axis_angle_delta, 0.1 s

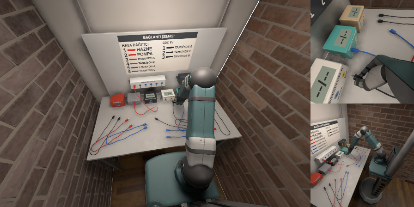R 637 -89 62, 57 48 -67, -8 -78 -63, 1, tips 18 36 125, 16 58 126, 7 45 63. Base. Head -7 50. Camera 17 163 811, 64 -8 -77, -12 -99 0

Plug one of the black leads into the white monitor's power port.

position: 1.5 0.1 -1.6; rotation: -0.12 -0.99 -0.01 0.3; gripper: 0.0; thumb: 0.2 2.6 -1.1; index: 0.5 -2.6 -1.2; middle: 0.0 0.0 0.0
base: 0.0 0.0 0.0
